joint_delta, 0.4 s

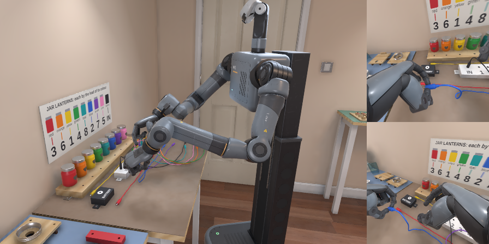R joints 37 22 -57 100 5 -64 96, 591 91 181, 15 51 -85, 98 -19 6, 13, tips 25 26 124, 25 66 125, 6 44 75, -13 40 66. L joints 15 24 -9 99 31 -73 32, 613 226 120, -7 -38 -92, -99 -11 12, 0, tips 17 -34 107, 25 -56 109, 6 -45 63, -14 -42 56. Torso joints 731. Base. Camera 597 1139 617, -17 -93 -31, -98 17 1

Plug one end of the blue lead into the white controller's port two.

R390496484534365617599501t500500500i500499500m500500500r500500500 L423428520591533481586500t502494498i499506497m500500500r500500500 B500500500
